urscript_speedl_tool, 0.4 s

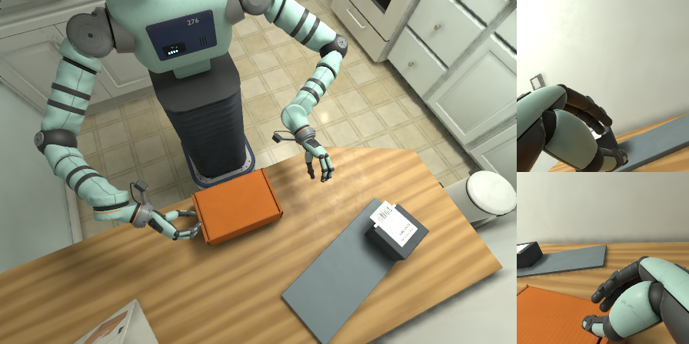R -166 676 145, 73 56 39, 45 3 -89, 15, tips 13 25 105, 18 53 105, 3 53 105. L 181 700 279, 13 63 -77, -58 68 45, 30, tips 13 -18 105, 18 -60 105, 4 -60 105. Base. Camera 1662, 0 92 39, 100 0 0

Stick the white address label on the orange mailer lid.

speedl(in_tool([0.000, 0.000, 0.000, 0.00, 0.00, 0.00]), a=5) # right
rq_move(207) # right
set_thumb([0.000, 0.000, 0.000]) # right
set_index([0.000, 0.000, 0.000]) # right
set_middle([0.000, 0.000, 0.000]) # right
speedl(in_tool([-0.141, -0.120, 0.123, 0.24, -0.52, 0.20]), a=5) # left
rq_move(161) # left
set_thumb([0.000, 0.000, 0.000]) # left
set_index([0.000, 0.000, 0.000]) # left
set_middle([0.000, 0.000, 0.000]) # left
set_base([0.000, 0.000, 0.000])
